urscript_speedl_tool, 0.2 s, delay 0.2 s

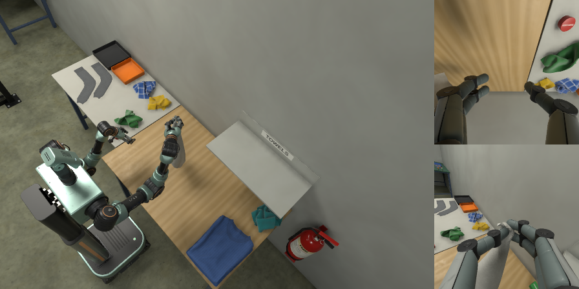R -96 1354 937, 3 28 96, 94 -33 6, 0, tips 0 -4 141, 12 8 145, -12 9 145. L -404 1703 1025, 42 85 33, -62 0 79, 60, tips 0 39 145, 12 -38 147, -12 -38 147. Base. Camera 1944, 9 86 50, 99 -10 0

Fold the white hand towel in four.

speedl(in_tool([0.000, 0.000, 0.000, 0.00, 0.00, 0.00]), a=5) # right
rq_move(255) # right
set_thumb([0.000, 0.000, 0.000]) # right
set_index([0.000, 0.000, 0.000]) # right
set_middle([0.000, 0.000, 0.000]) # right
speedl(in_tool([0.000, 0.000, 0.000, 0.00, 0.00, 0.00]), a=5) # left
rq_move(133) # left
set_thumb([0.000, 0.000, 0.000]) # left
set_index([0.000, 0.000, 0.000]) # left
set_middle([0.000, 0.000, 0.000]) # left
set_base([0.000, 0.000, 0.00])
